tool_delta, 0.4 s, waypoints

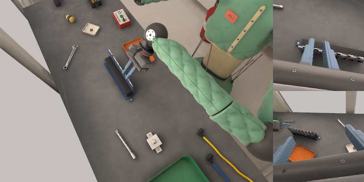R -149 461 774, -43 35 -83, -87 8 48, 110. L -76 631 354, -59 73 -35, -51 1 86, 19. Camera 775, -5 92 39, 100 5 0

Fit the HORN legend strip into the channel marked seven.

R500500500500500500500 L483502520
